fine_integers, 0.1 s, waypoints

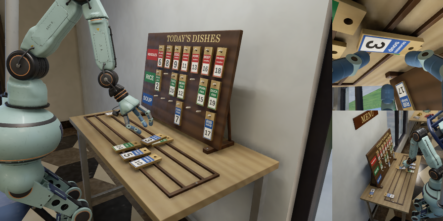R 344 -296 843, 44 -39 -81, 89 12 43, 51, tips 0 -34 147, 28 16 147, -29 17 147. Base. Camera -118 -1123 1201, 55 78 -29, 82 -57 1
34422,-29568,84252,17485,17977,362,5054,0,-3362,14705,2838,1644,14687,-2902,1653,14662,0,0,0

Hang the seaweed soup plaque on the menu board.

34560,-31124,83252,18750,21042,-765,8361,0,-4990,14692,4282,2525,14675,-4336,2498,14653,2,33,0
